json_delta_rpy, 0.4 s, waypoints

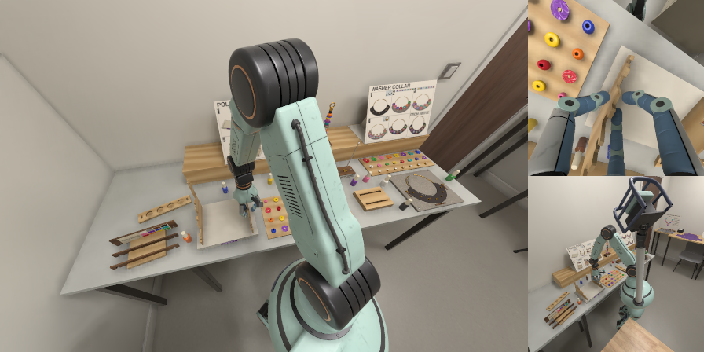R 356 -57 898, -11 6 -99, 53 85 -1, 22, tips 0 -19 146, 16 10 146, -16 10 146. Base. Head -43 49. Camera 27 157 1557, 48 -45 -75, -68 -73 0

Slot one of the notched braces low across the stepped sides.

{"arm": {"position": {"x": 9.7, "y": 36.3, "z": 32.5}, "rotation": {"roll": -0.9, "pitch": 0.3, "yaw": -4.8}, "grip": 0.19, "thumb": {"thumb_x": 0.0, "thumb_y": -2.2, "thumb_z": 0.3}, "index": {"index_x": 1.9, "index_y": 0.7, "index_z": 0.3}, "middle": {"middle_x": -2.1, "middle_y": 0.2, "middle_z": 0.3}}, "base": {"forward": 0.0, "left": -0.1, "turn_left": 0.0}, "head": {"pan": 0.1, "tilt": 0.0}}
